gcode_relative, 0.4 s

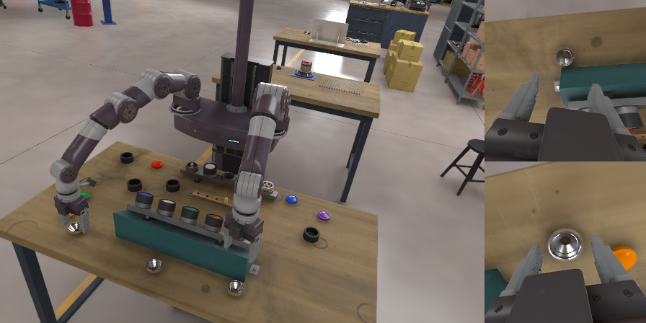R 581 -336 881, 0 0 -100, 0 -100 0, 74. L 590 263 1033, 1 0 -100, -26 -97 0, 74. Base. Camera 1257 432 1752, -82 -24 -53, -33 94 10

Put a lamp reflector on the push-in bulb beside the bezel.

T1 G91 G1 X-0.2 Y-0.3 Z-4.4
